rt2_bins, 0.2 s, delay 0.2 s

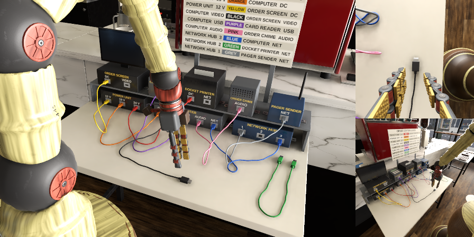R 474 89 91, 9 -17 -98, -88 -47 0, 36. Base. Camera -83 -434 682, 62 60 -51, 71 -70 3

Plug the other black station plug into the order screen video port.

0 128 128 126 128 128 128 186 128 128 128
